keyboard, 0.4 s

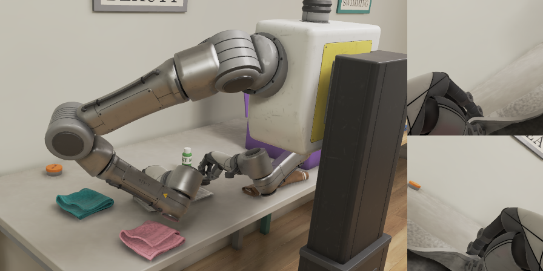R 40 611 1409, -39 86 33, -56 -50 66, 0, tips 18 48 133, 26 61 136, 6 61 136, -11 53 131. L -117 612 1279, -26 86 43, 56 50 -66, 0, tips 18 -48 133, 26 -61 136, 6 -60 135, -11 -55 131. Base. Camera 667, 2 31 95, 100 -7 0

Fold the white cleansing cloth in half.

R> d7 f18 s9 i6 e1 j5 thumb 0 1 -1 index 0 -2 0 L> d5 f18 s7 i6 e1 j5
